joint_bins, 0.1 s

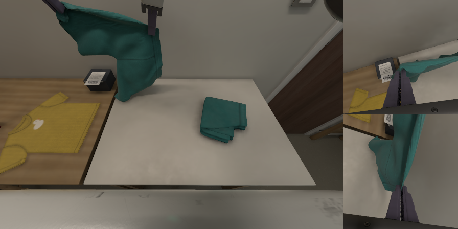R joints 114 2 -91 62 -89 77 -28, 613 68 1128, 49 20 -85, 87 -5 49, 3. L joints 130 44 -109 64 -70 85 -170, 611 342 1188, 42 -13 -90, -17 -98 6, 3. Torso joints 332. Base. Head 0 54. Camera 143 1 1291, 58 0 -81, 0 -100 0

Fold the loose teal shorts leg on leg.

128 132 128 133 128 129 129 1 128 127 128 131 128 130 129 1 128 128 128 128 128 128
